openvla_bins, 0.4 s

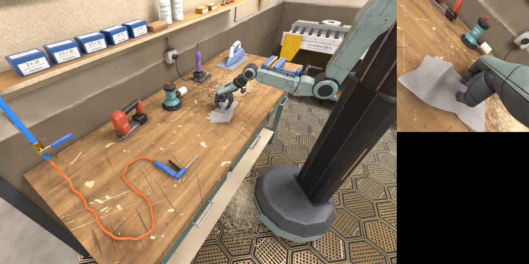R 147 -150 1162, 2 74 68, -94 -21 26, 12, tips 20 34 147, 21 80 149, 8 52 82, -13 48 74. Camera 1593, -3 -74 -67

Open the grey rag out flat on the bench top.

132 129 127 128 128 128 10 128 131 128 128 126 128 128 129 125 128 130 125
